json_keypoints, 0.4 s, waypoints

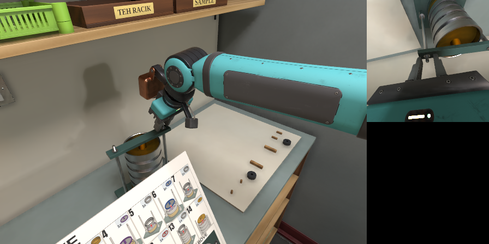R 734 196 1050, 48 12 -87, -24 97 0, 28. Base. Camera 252 413 1407, 71 -43 -56, -54 -84 -3
{"arm": {"points": [676.1, 181.7, 1153.6, 740.2, 172.7, 1049.7, 728.5, 219.2, 1049.5]}, "base": [0.0, 0.0, 0.000]}

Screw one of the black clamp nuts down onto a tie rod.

{"arm": {"points": [672.8, 177.5, 1177.8, 739.7, 162.9, 1074.1, 723.0, 224.7, 1074.4]}}
